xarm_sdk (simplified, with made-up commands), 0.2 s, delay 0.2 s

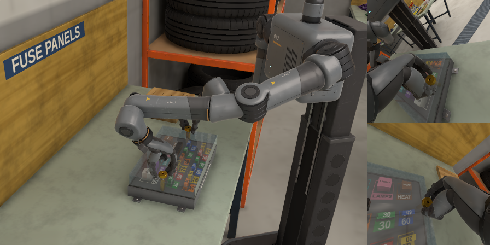R 415 -123 100, 1 0 -100, 42 -91 0, 24, tips 17 25 124, 25 68 125, 6 64 124, -14 43 56. L 591 155 106, 0 1 -100, 97 23 0, 33, tips 16 -23 123, 26 -72 125, 6 -72 124, -13 -41 63. Base. Camera 883 1236 872, -28 -84 -46, -96 28 5
right.set_servo_cartesian([415.3, -122.7, 100.4, 179.9, -0.4, 25.1])
right.set_gripper_position(216)
right.move_thumb(16.7, 24.8, 124.0)
right.move_index(25.4, 67.7, 125.2)
right.move_middle(5.6, 63.8, 123.6)
right.move_ring(-13.5, 42.7, 56.3)
left.set_servo_cartesian([590.8, 155.3, 105.7, -179.9, -0.4, 103.3])
left.set_gripper_position(291)
left.move_thumb(16.4, -22.6, 122.8)
left.move_index(25.8, -72.4, 125.2)
left.move_middle(5.6, -71.6, 124.4)
left.move_ring(-13.3, -41.2, 63.3)
base.move(0.0, 0.0, 0.0)

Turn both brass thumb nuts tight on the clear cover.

right.set_servo_cartesian([415.8, -122.4, 102.5, 179.8, -0.3, 47.2])
right.set_gripper_position(312)
right.move_thumb(16.9, 20.2, 124.0)
right.move_index(25.5, 72.9, 125.2)
right.move_middle(5.6, 71.2, 124.6)
right.move_ring(-13.5, 41.7, 61.3)
left.set_servo_cartesian([588.7, 156.9, 107.5, -180.6, 0.1, 150.5])
left.set_gripper_position(298)
left.move_thumb(16.4, -21.3, 122.8)
left.move_index(25.7, -72.5, 125.1)
left.move_middle(5.6, -71.3, 124.4)
left.move_ring(-13.4, -41.0, 65.6)
